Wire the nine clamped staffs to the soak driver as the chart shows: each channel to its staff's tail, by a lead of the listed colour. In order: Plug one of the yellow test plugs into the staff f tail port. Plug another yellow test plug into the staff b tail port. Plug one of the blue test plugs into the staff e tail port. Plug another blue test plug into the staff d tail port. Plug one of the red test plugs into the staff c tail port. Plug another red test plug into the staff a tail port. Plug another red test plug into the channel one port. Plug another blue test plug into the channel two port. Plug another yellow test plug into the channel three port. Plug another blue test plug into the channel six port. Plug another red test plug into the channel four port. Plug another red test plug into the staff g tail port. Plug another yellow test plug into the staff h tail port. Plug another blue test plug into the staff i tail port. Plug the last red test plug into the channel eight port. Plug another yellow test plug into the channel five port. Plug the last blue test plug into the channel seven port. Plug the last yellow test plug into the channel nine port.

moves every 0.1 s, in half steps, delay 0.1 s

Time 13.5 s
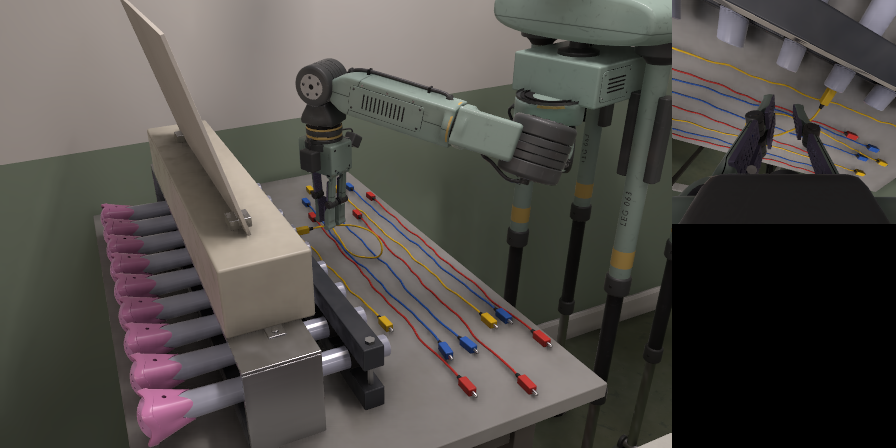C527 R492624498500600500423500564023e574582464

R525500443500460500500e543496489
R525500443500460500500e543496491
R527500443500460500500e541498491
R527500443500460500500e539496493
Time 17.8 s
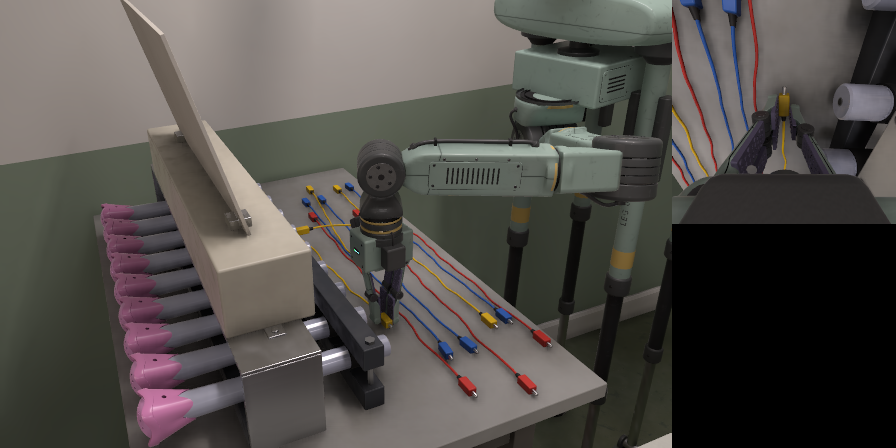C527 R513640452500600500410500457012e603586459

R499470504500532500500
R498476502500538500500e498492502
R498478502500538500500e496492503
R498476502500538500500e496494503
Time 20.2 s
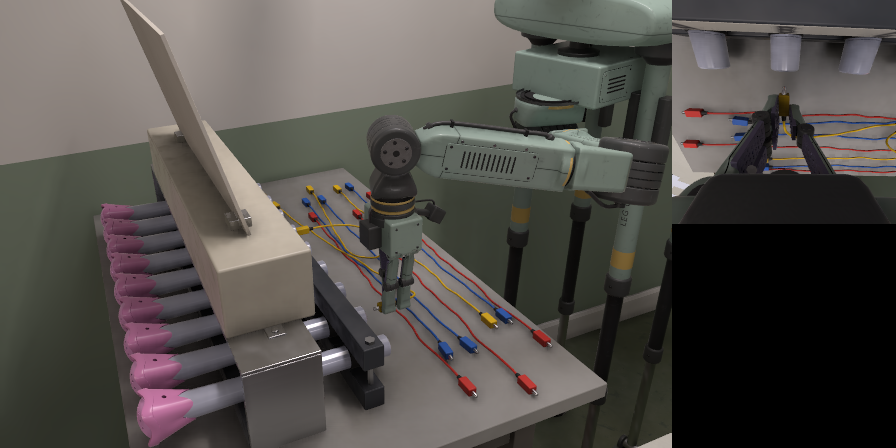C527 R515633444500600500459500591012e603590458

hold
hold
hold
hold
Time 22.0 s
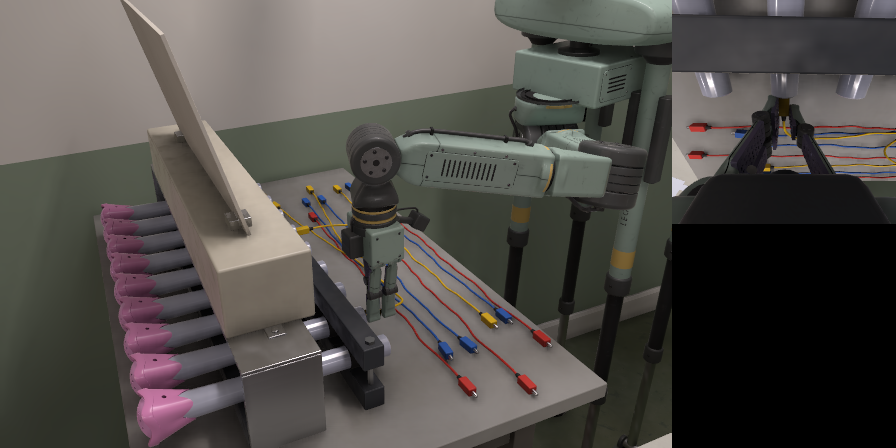C527 R511634441502600501459500591012e596590458

R498502498498500502500
hold
hold
hold
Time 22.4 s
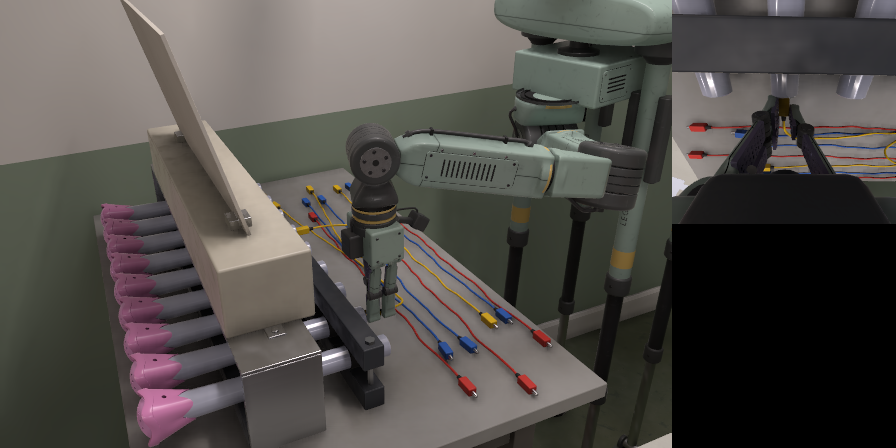C527 R511634441502600501459500591012e597590458

R496500499
hold
R498500500499500504500
R500500500
R502498502
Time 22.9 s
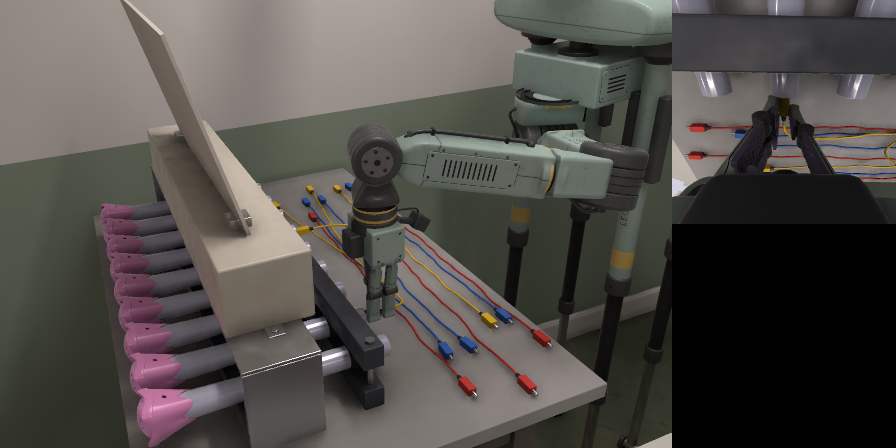C527 R511634441500600500459500591012e598591458

hold
hold
R500500500
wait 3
R500500500500500500511
hold
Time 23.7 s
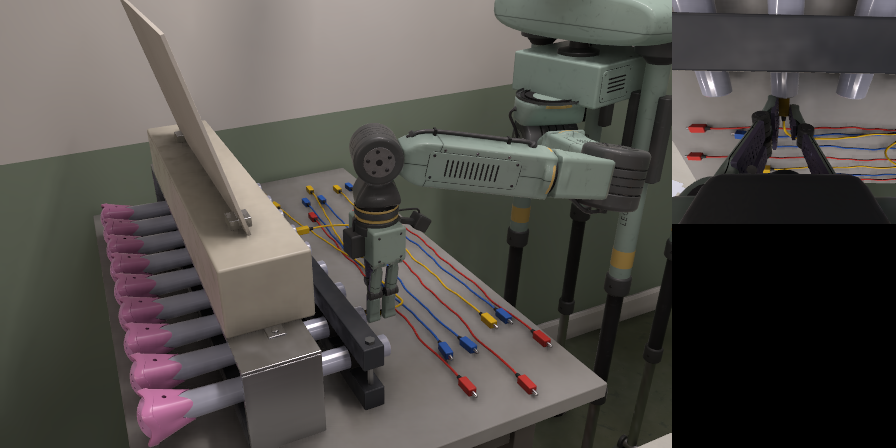C527 R511634441500600500459500591012e598591458

hold
hold
hold
hold
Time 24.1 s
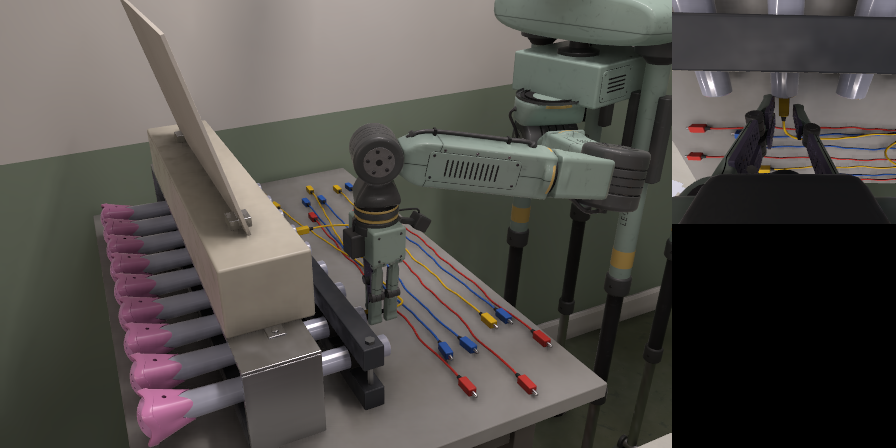C527 R511634441500600500459500591023e598591458

R504492501
R513472506
R522458509500496500500
R527458506500482500500
R527472502500472500500
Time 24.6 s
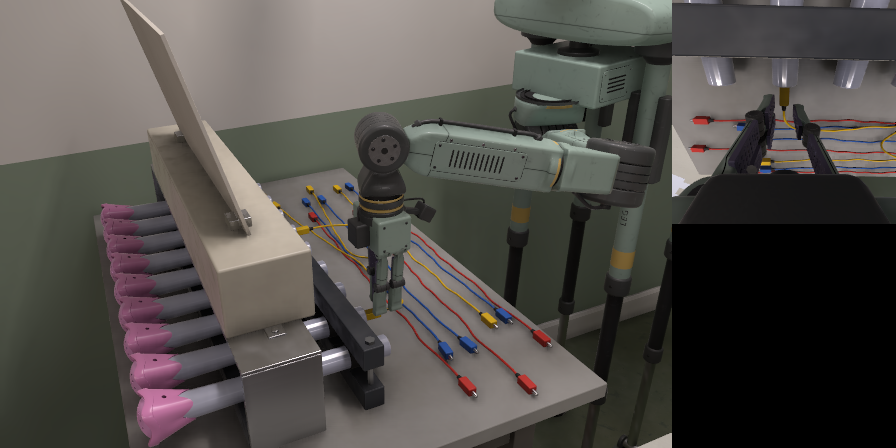C527 R514628443500600500456500590023e601588458

R526484498500466500500e525482506
R528490497500464500500
R530494495500462500500
R527496493502462500500
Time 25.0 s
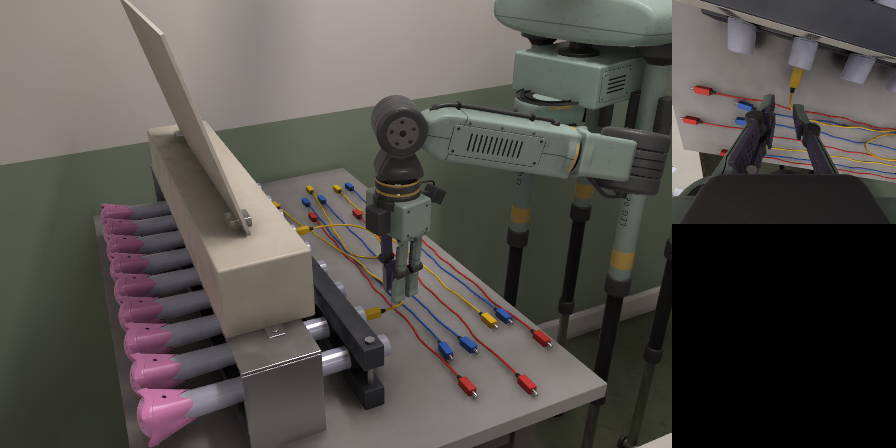C527 R520625442500600499435500576023e607585459

R527496493502464500500
R530496495500464500500e527488506
R529498493500462500500e528484508
R529500493500462498500e525490506
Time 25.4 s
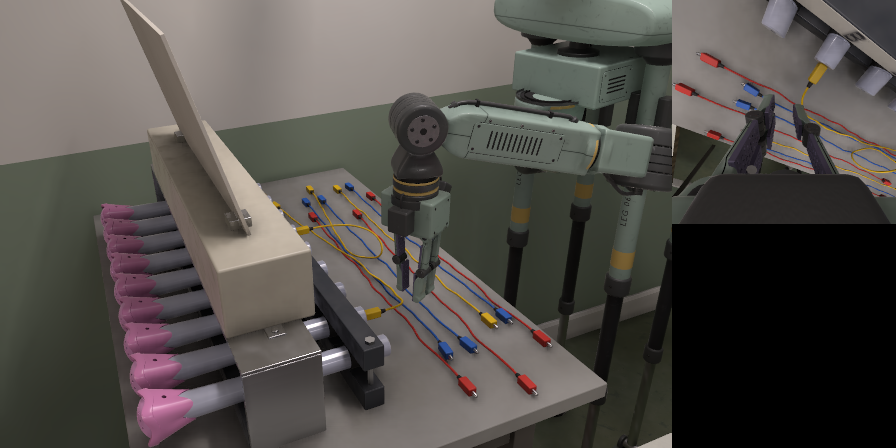C527 R526624441499600500417500555023e613583461

R527500493500464500500e523498504
R527500493500464500500e525496506
R529502493500462500500e526492508
R527504493500464500500
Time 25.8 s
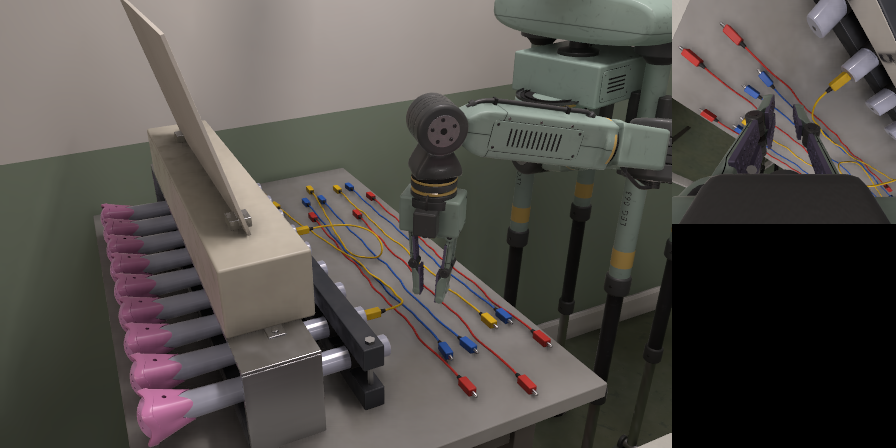C527 R532624439500600500405500531023e618582462

R529504491500462500500
R529504491502462500500
R529506493502462500500
R527508493500464500500e526492510
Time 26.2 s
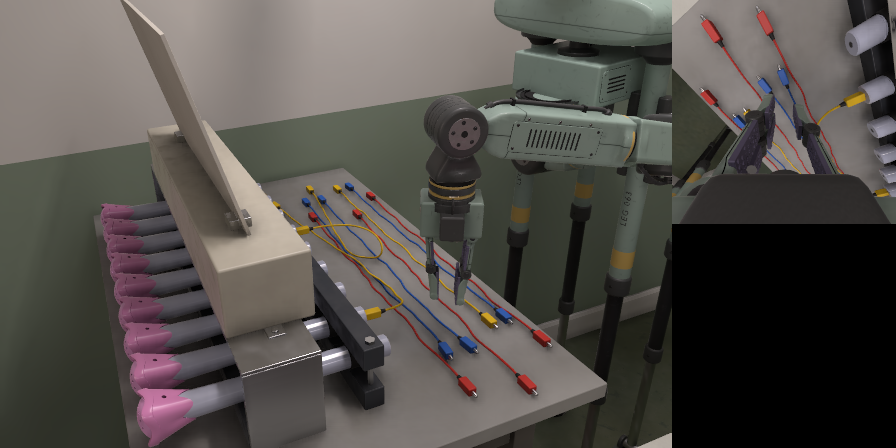C527 R538625438500600500400500503023e624582463

R525512494500464500500
R523514494500462500500
R516522497500464500500
R510526498500464500500
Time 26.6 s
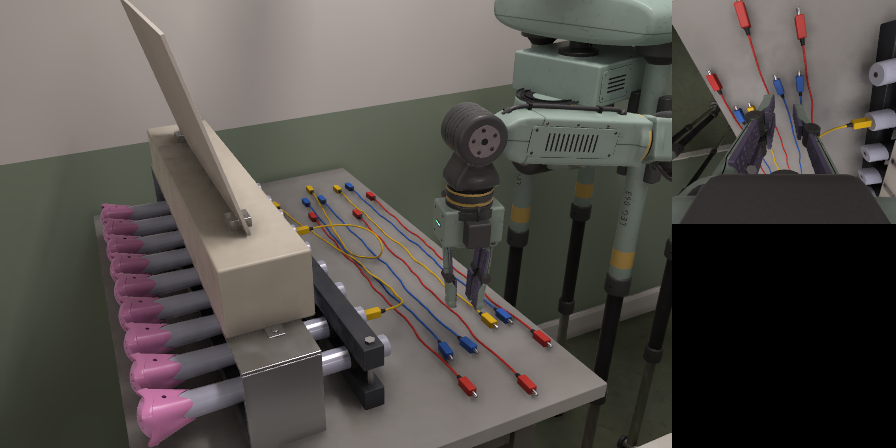C527 R543628436500600500403500476023e628581465

R504528499500464500500
R500526500500466498500e502498502
R498520500500474500500e498492502
R500514500500482500500e502498502
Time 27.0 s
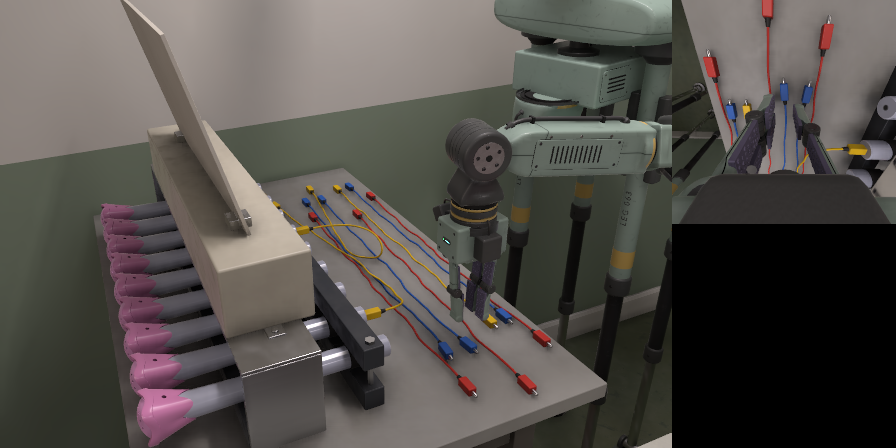C527 R544633436500600500412500453023e629581465

hold
hold
hold
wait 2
R500512498
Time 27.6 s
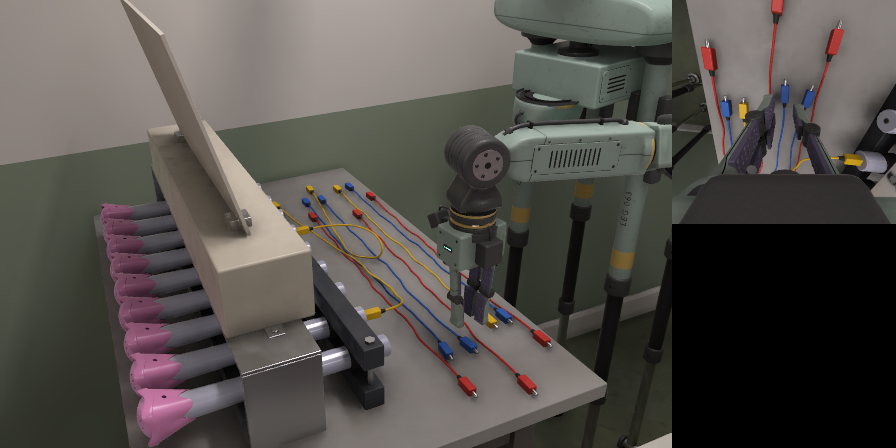C527 R544635436500600500415500448023e629582465

R500526498500502500500
R498538500502504500500
R498540500500506500500
R498536500
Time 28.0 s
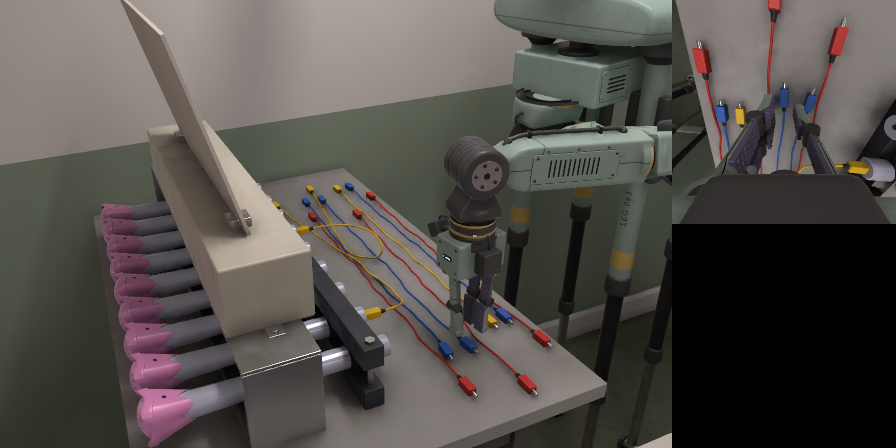C527 R544640436500600500414500449023e629585464

R500526500
R502514500
hold
R500500500
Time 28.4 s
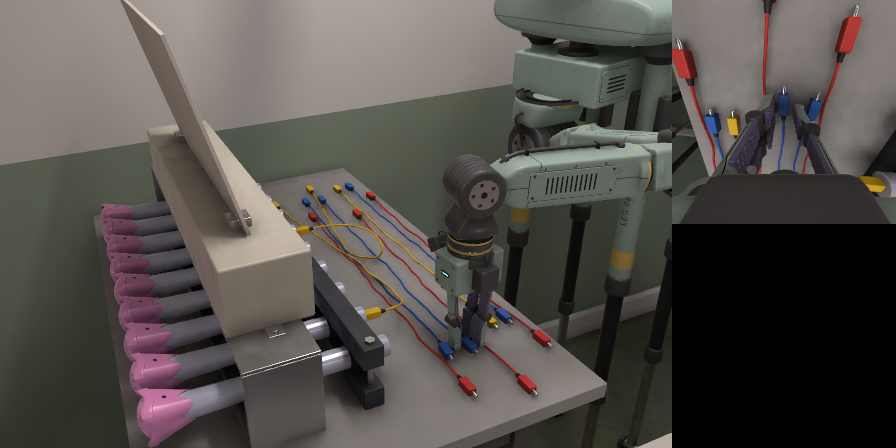C527 R544645436500600500413500451023e630587463

R500498500500500500477
hold
R500500500
hold
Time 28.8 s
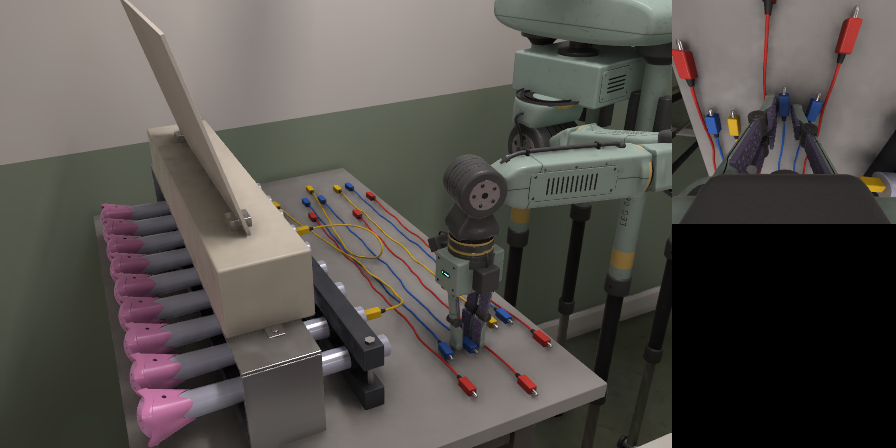C527 R544645436500600500413500451013e630587463

hold
hold
hold
hold
R498478502e496486503
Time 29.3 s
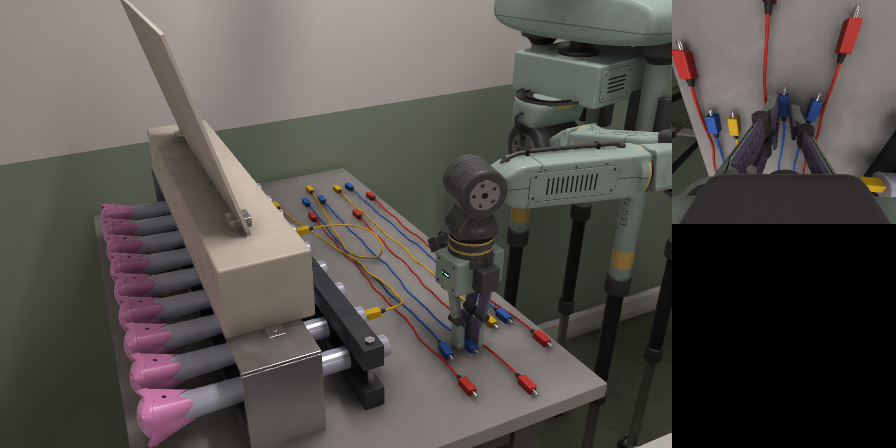C527 R544645436500600500413500451012e630587463

R495454507500504500500e495472507
R494436511500516500500e493470507
R492432515500530500500e491474506
R489438528502536500500e488476504
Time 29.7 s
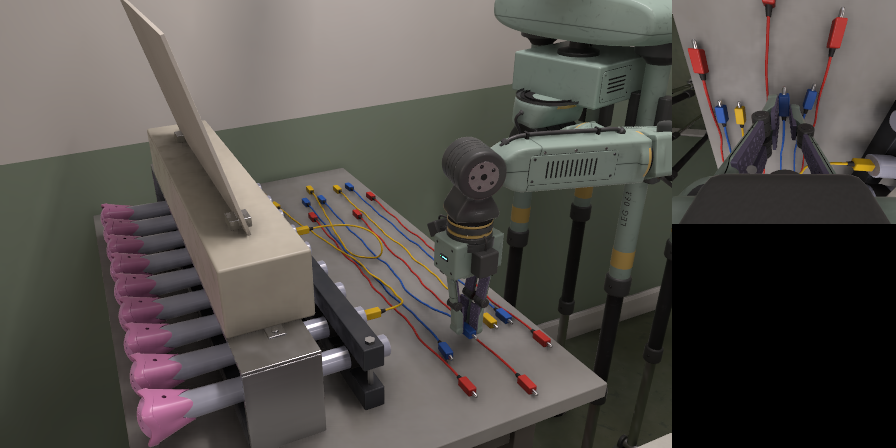C527 R543635438500600500409500458012e629582465

R483450543502536500500
R477468557500538500500
R475482567500538500500
R475492569500538500500
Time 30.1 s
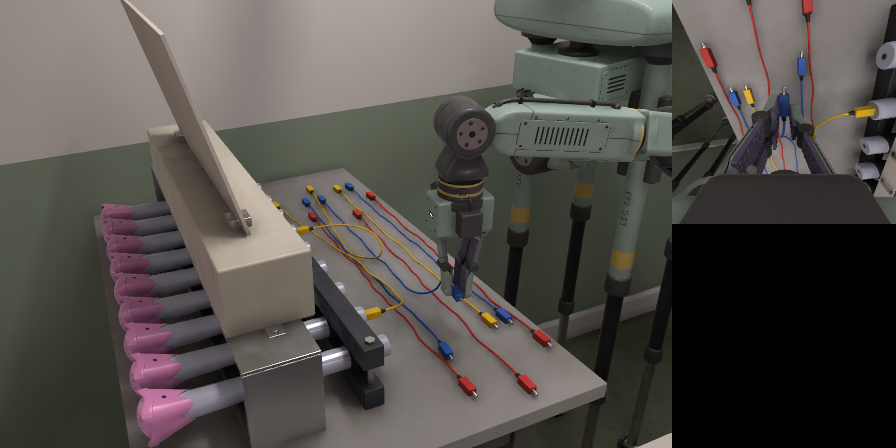C527 R539626448500600500401500484012e626579465

R473496569502538500500e481496495
R473498567502536500500e477496496
R471498568502536500500e473498494
R469500568500536500500e466502491
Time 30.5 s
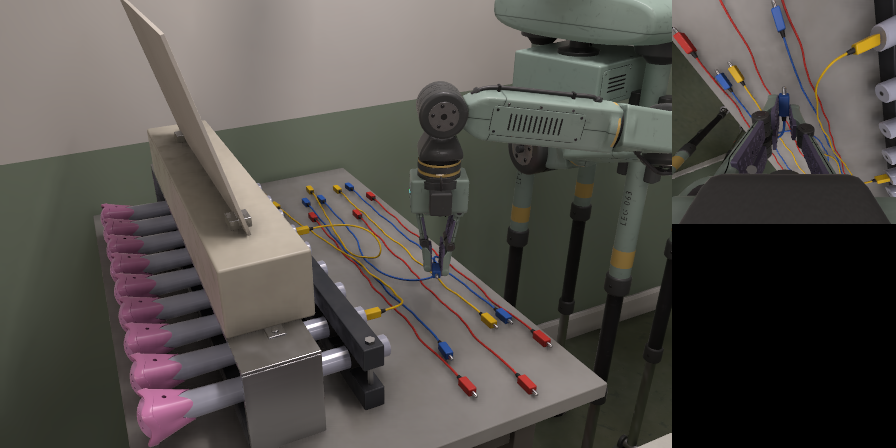C527 R533625462500600500401500511012e622579464

R470498566500536500500e466500491
R469498568500538500500e462500492
R468498566502538500500e458500493
R464500565502538500500e452498494
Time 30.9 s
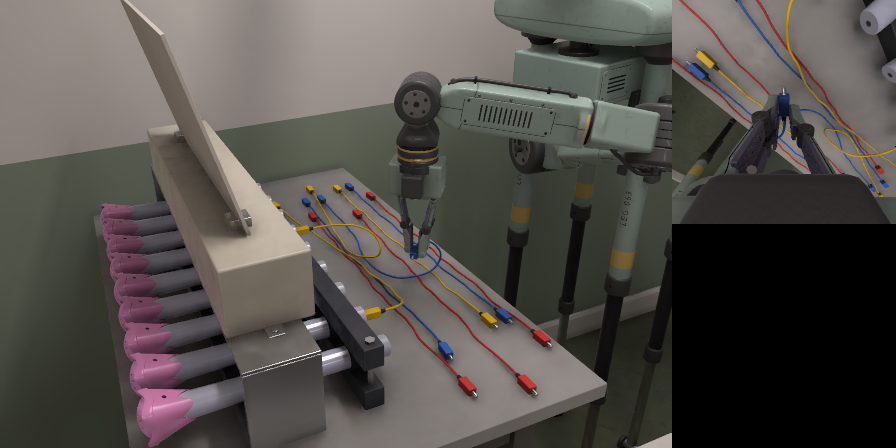C527 R527625476500600499407501537012e613579462

R459498560502536502500
R452498553500536502500
R445500548500536500500
R440502540500536500500
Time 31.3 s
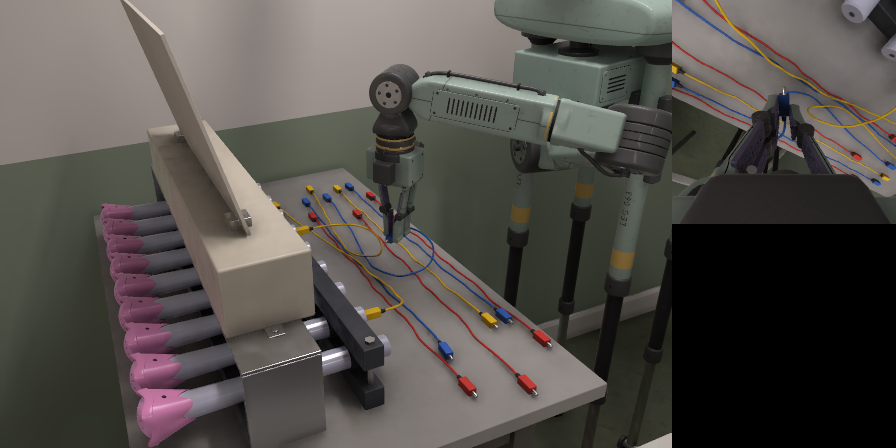C527 R518624489500600500421500561012e600579461

R435504537500538500500
R434510529500538500500e426506506
R433518523500536502500
R437528513500536502500
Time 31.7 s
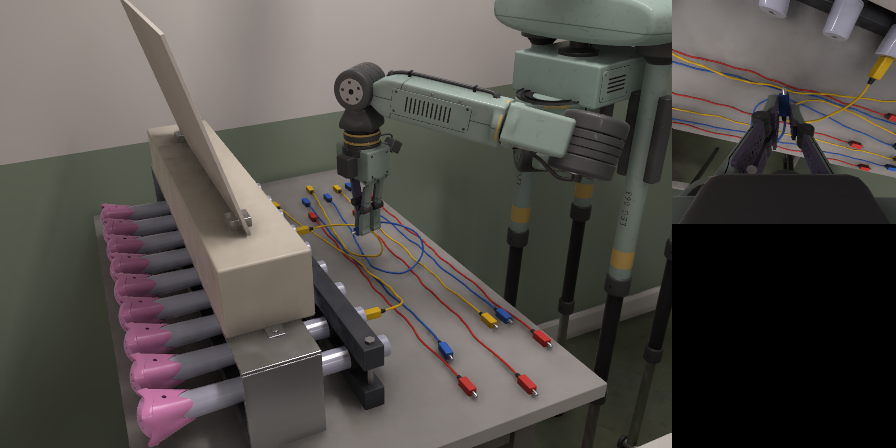C527 R504626496501600500440501580012e584581462

R444536503500534502500
R453536498500524502500
R463530498500514502500
R479516497
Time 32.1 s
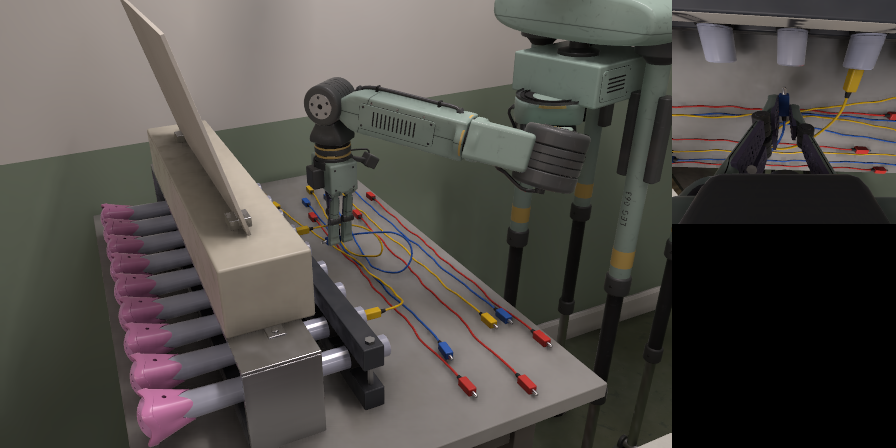C527 R493633497501600500458500591012e574586463

R494506499
hold
hold
hold
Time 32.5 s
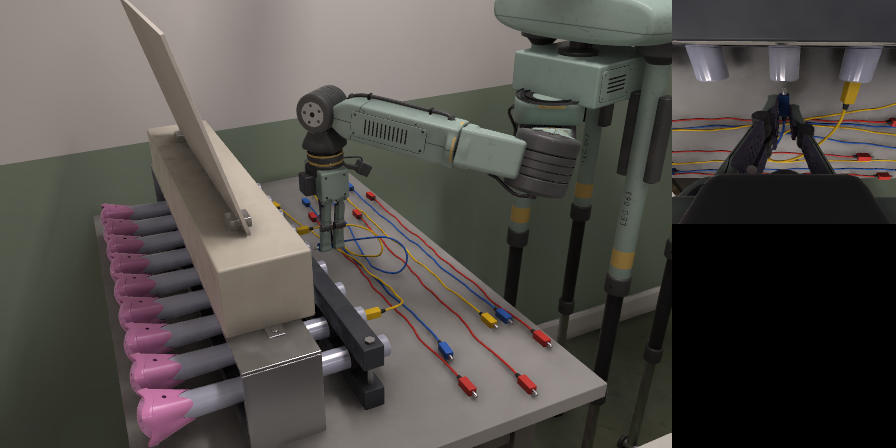C527 R491634497500600500459500591012e574587463

R498500498
R493498497498500500500
R491498495
R489500496
R489500496
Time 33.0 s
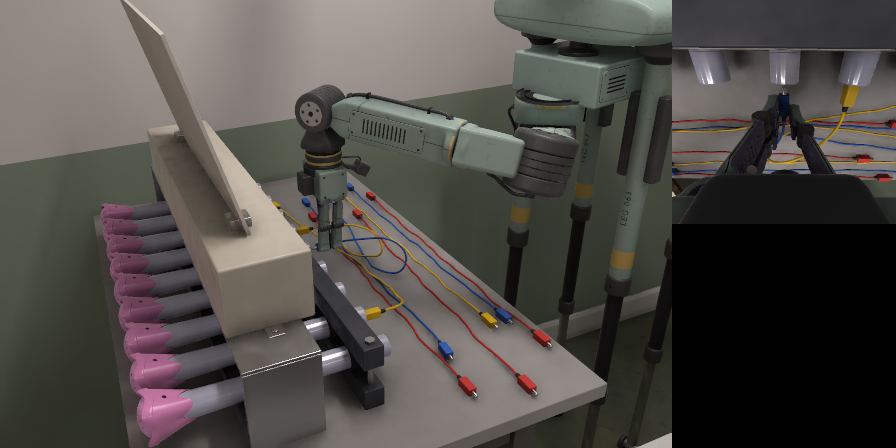C527 R490634496500600499459500591012e573587463

R489500496e491492506
R489500494
R487500492
R485500492
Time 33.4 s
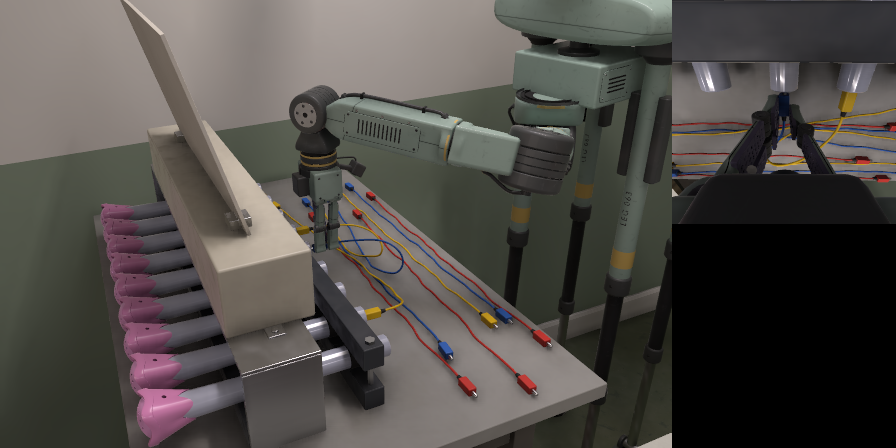C527 R488634495501600500460500592012e571586464

R482500491498500502500
R480500489
R482500491
R498502500500500500500
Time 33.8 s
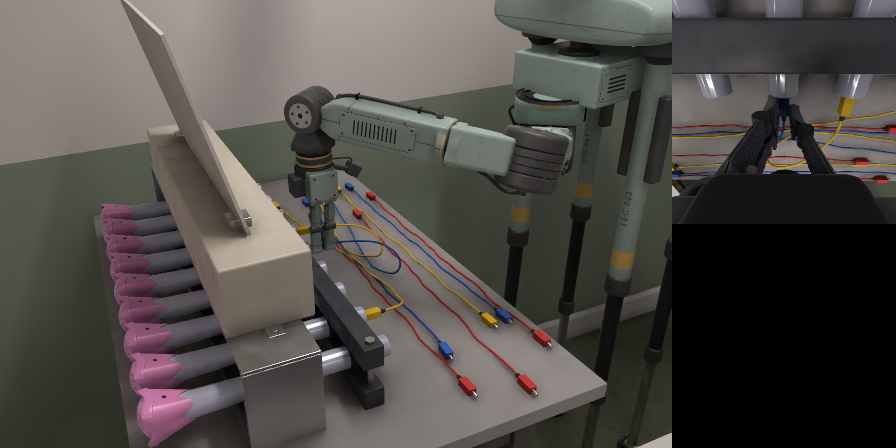C527 R487634495502600500460501592012e569586465

R500502498498500502500
hold
R498500498500500502500
hold
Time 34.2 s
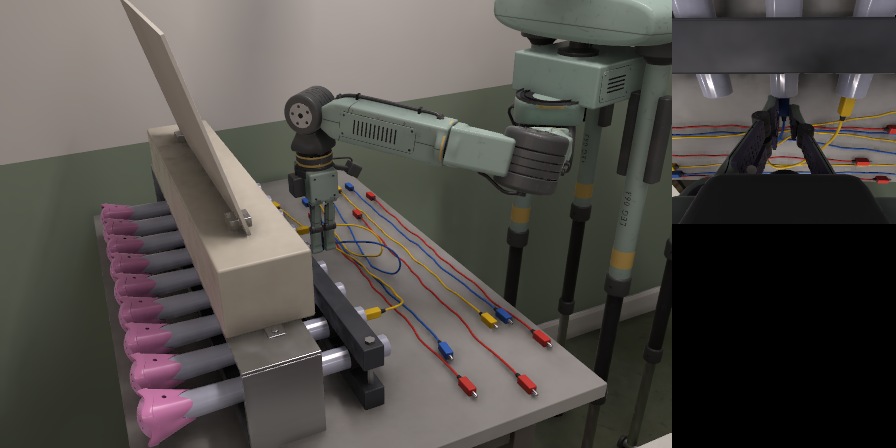C527 R487634495502600500460501592012e570586464

hold
hold
R500500500498498502500
R502500500
hold
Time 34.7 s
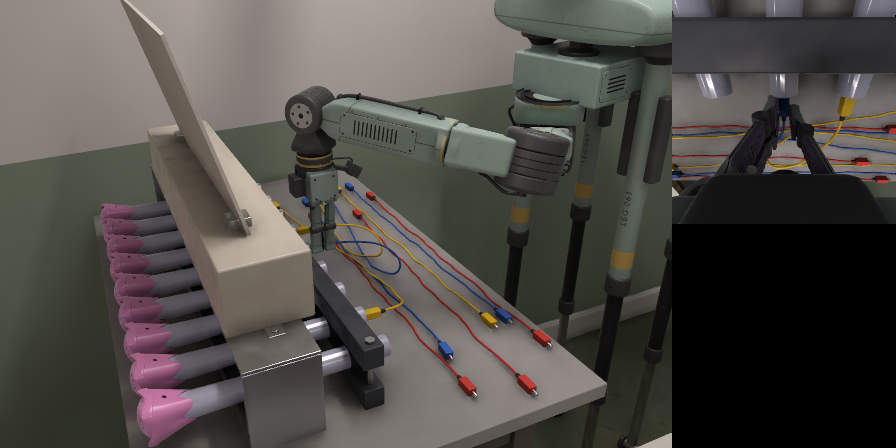C527 R487634495501600499460501592012e571586464

hold
R502500500500500500511
hold
hold
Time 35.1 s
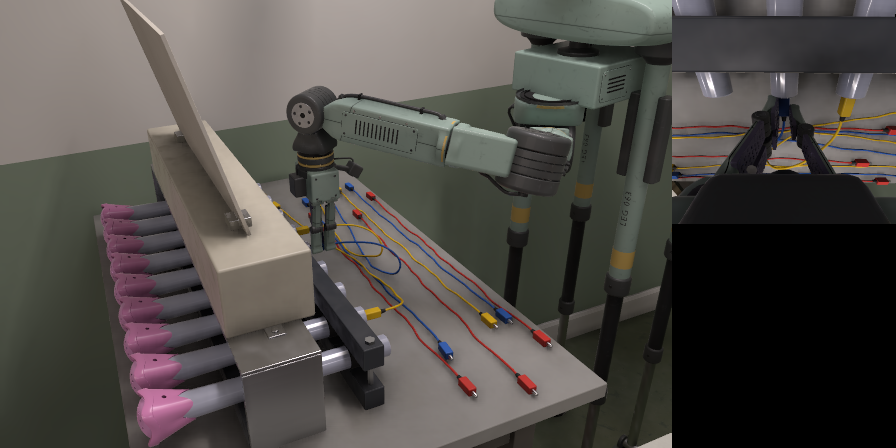C527 R487634495500600499460501592016e571586464

hold
R507488503
R515466508
R528452497500492500500
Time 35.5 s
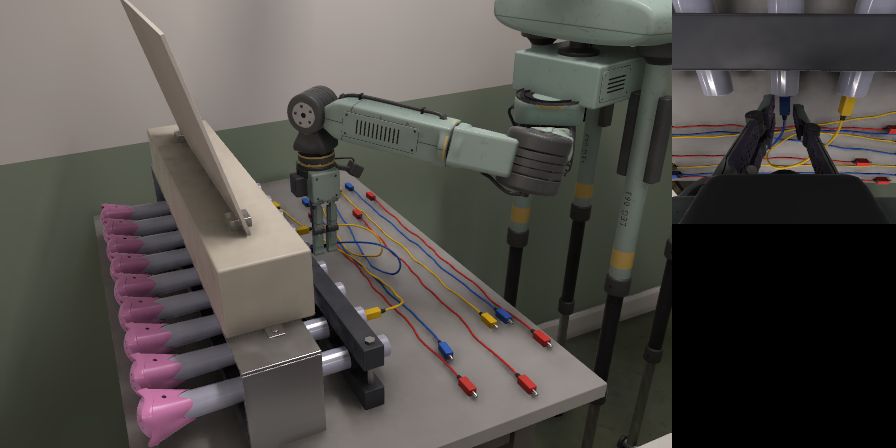C527 R488632495500600499460501592023e572585464

R541456477500478500500e544474495
R549470455500468500500e559478490
R547486443502464500500e561486490
R546494437502462500500
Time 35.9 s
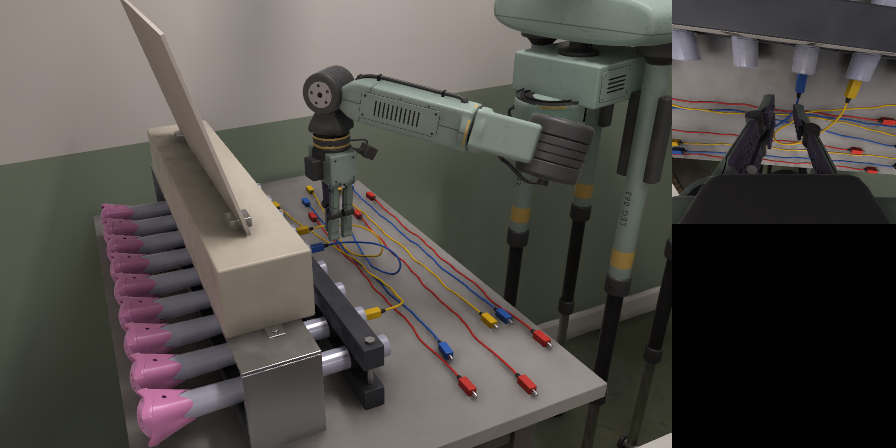C527 R497624489500600499445500583024e583581462

R544498436500462500500
R546500436500460498500
R544500436500460498500
R544500434500462500500e552496497
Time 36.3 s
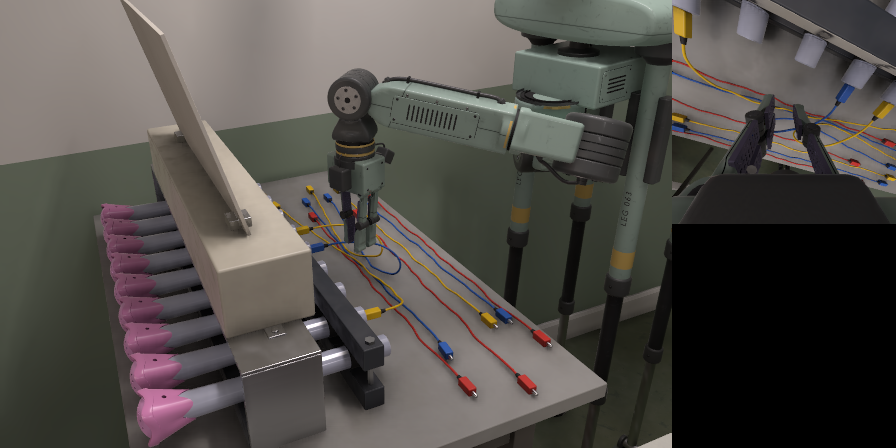C527 R506624476500600500423500564024e595581461

R544500436500462500500e553496499
R544500436500462500500e549496502
R544502436500462500500e545496503
R544500436500462500500
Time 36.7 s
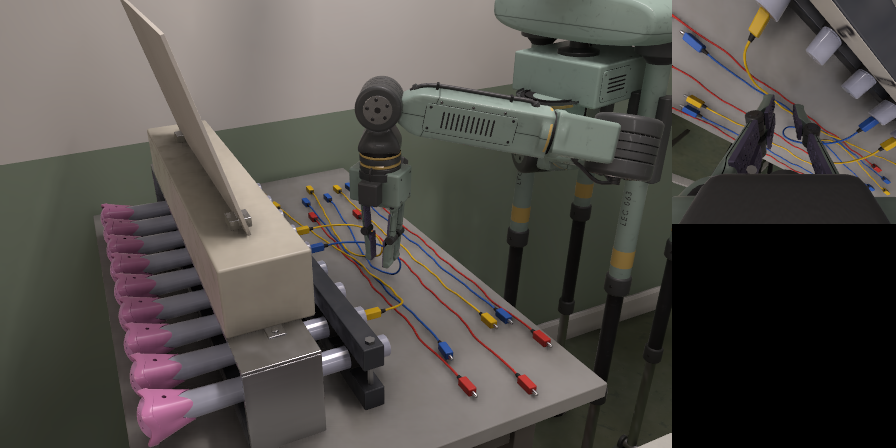C527 R516624462500600500409500541024e606580461

R544500436500462500500
R544500436500462498500
R544500434498462498500e534496507
R544502436498462500500e534494509
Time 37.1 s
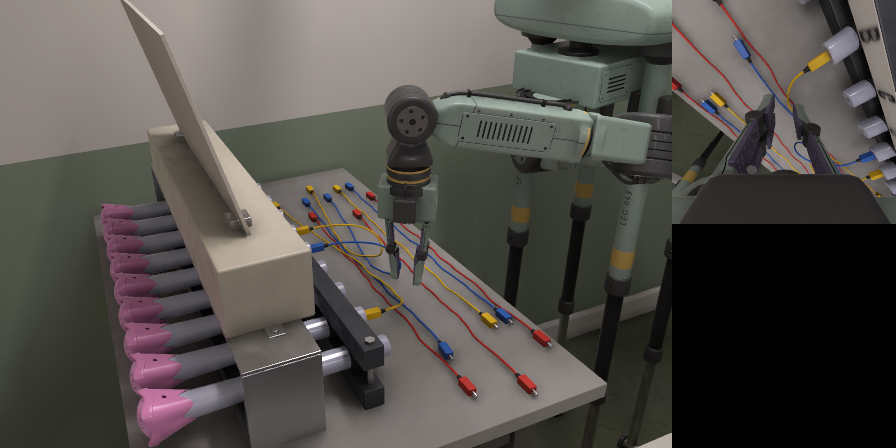C527 R525624448500600501401500513024e614580461

R544506436500462500500e532498507
R539520443500462500500
R529538457498462500500
R518548475498466500500
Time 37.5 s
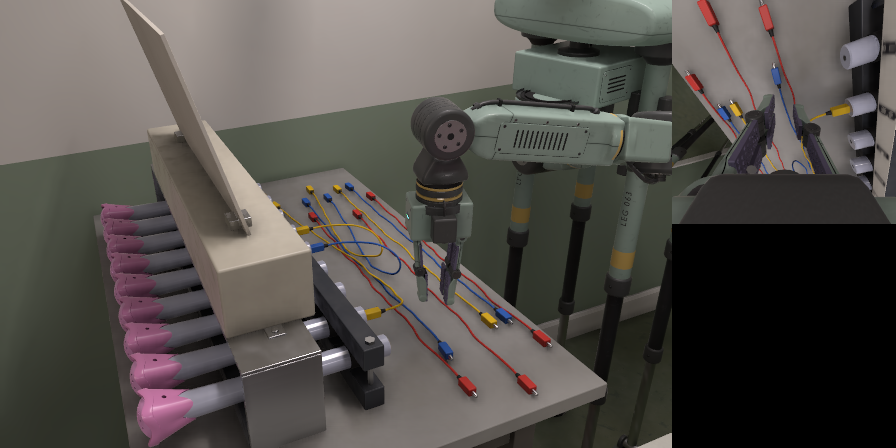C527 R534627436500600500401500485024e619582462

R508544488500474500500
R502530498500484500500
hold
R500502502
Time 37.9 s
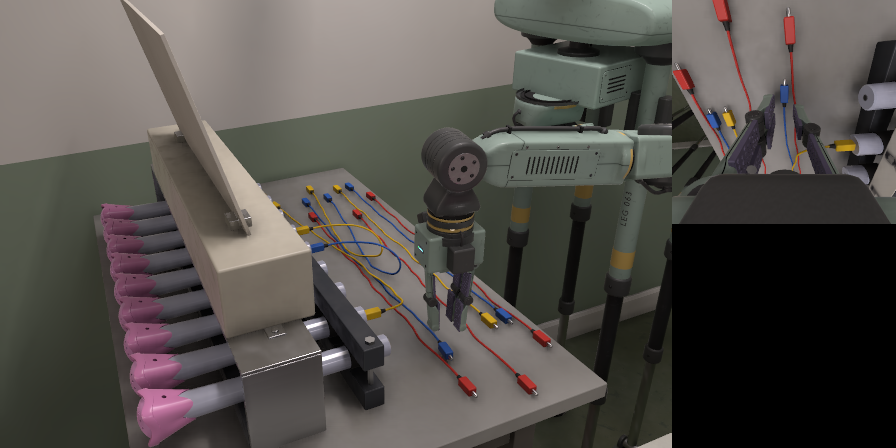C527 R535635433499600500405500469024e621585461

hold
R500500500
hold
hold
R500512500
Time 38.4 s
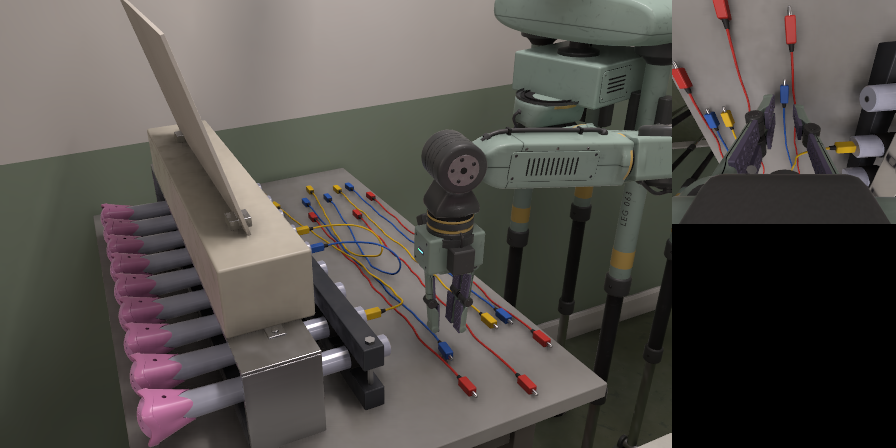C527 R535635433499600500405499469024e621585462

R500526500500502498500e500506498
R500538500e497510496
R498538500500502498500e499514496
R500532500500502500500e501516496
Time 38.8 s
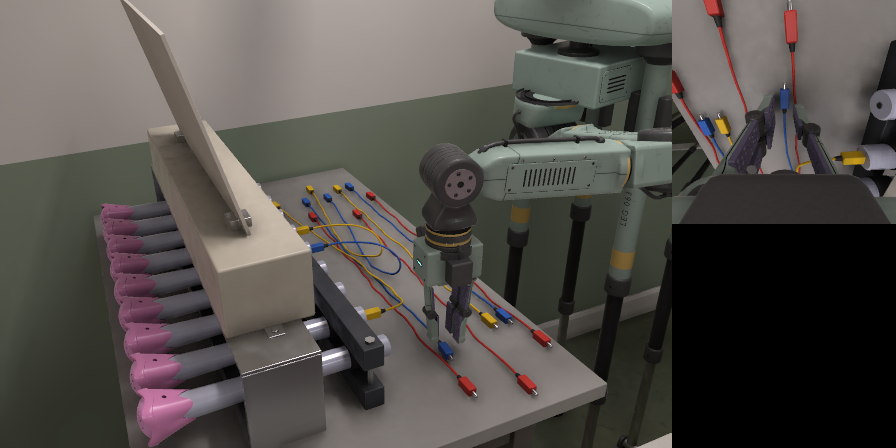C527 R535641433501600500405500470024e621587461

R500526500e502510498
R500514500e502504500
Re500502500
hold
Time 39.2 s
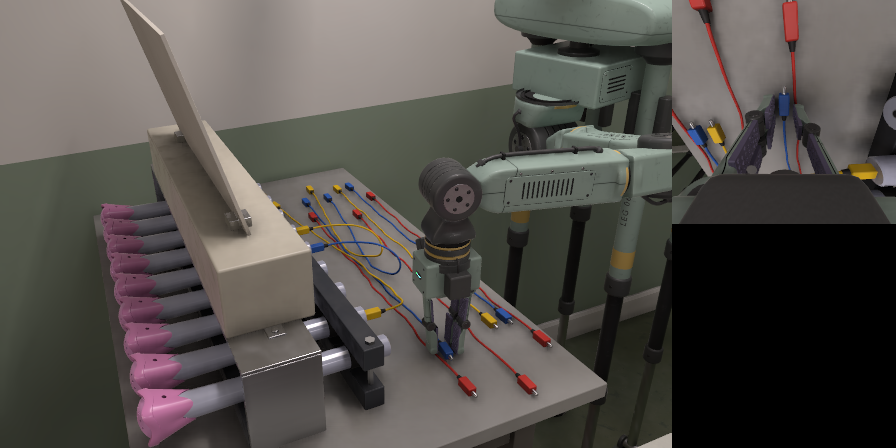C527 R535645433500600500404500471023e621588461

R500502500502500500477
hold
R500502500500500500500
hold
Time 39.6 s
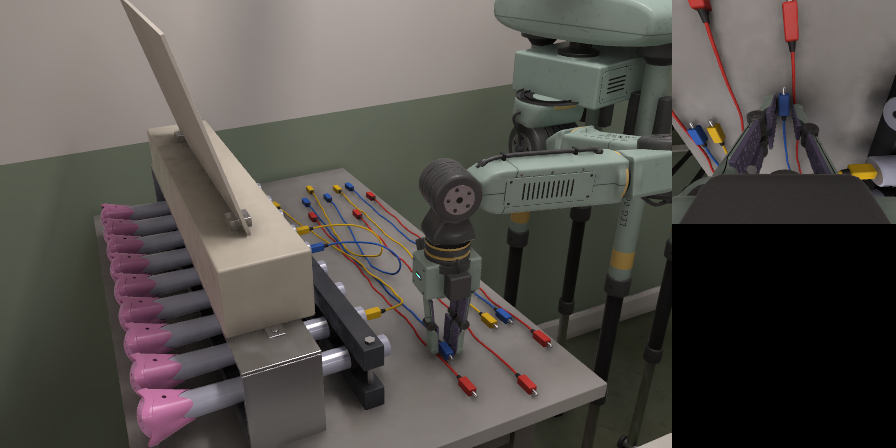C527 R535645433500600500404500471014e621589461

hold
hold
hold
hold
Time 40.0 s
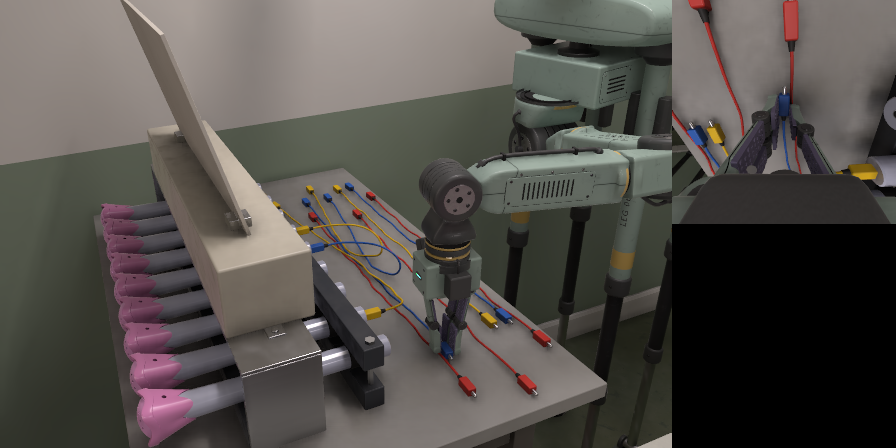C527 R535645433500600500404500471012e621589461

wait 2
R499478504500502500500
R497452507500506500500
R497436509500518500500
R496438513500530500500
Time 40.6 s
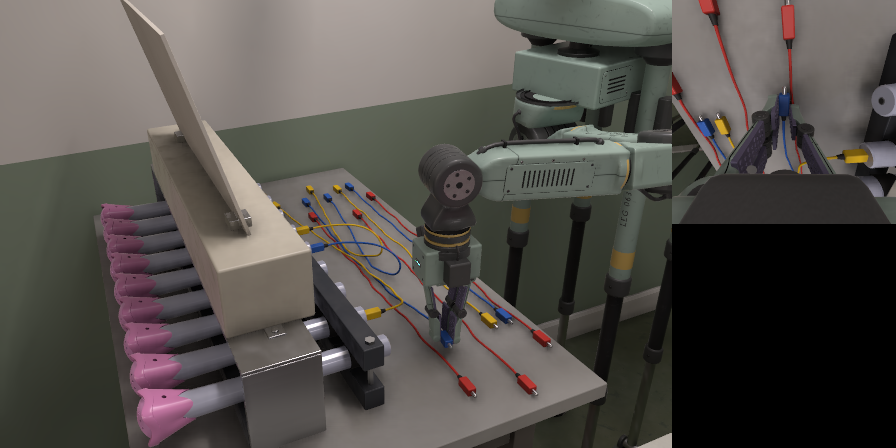C527 R535637434500600500403500476012e621586461

R493442521500536500500e493470507
R489446532500538500500
R488460547500538500500
R483476556500538500500
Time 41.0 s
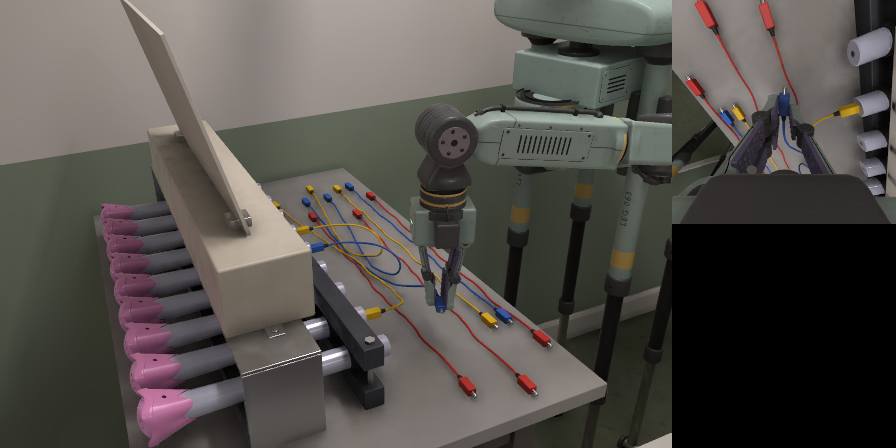C527 R533626441500600499400500503012e619581462

R480488562502540498500
R476496565502540498500
R476500563500538500500e483500497
R476500561500538500500e481498497
